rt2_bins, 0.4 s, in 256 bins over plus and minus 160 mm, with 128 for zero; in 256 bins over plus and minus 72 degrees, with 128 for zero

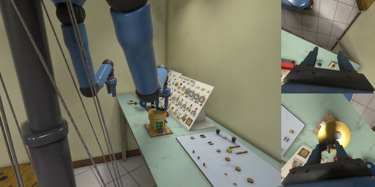R 499 87 146, 0 0 -100, -47 88 0, 46. L 390 504 163, 10 10 -99, 2 99 10, 64. Base. Camera -166 -581 527, 58 76 -30, 79 -61 -3

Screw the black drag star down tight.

0 128 128 128 128 128 83 148 128 128 128 128 128 128 81 128 128 128
